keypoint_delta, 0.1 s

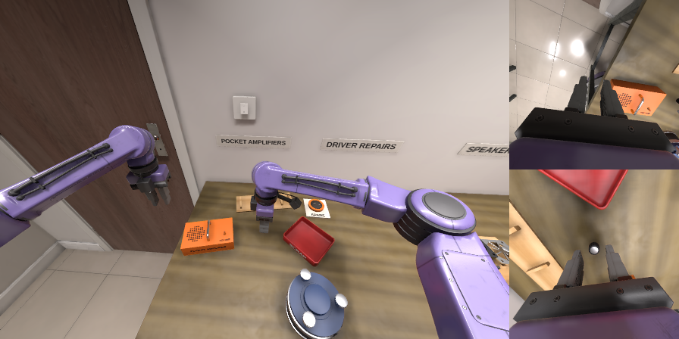R 34 501 353, 0 100 0, -12 0 -99, 40. L -301 414 380, 0 100 0, 99 0 14, 26. Base. Camera 1345, 0 61 79, 100 0 0

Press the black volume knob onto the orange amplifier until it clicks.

R500504500499500500500500500 L494500502499500501499500500 B500500500
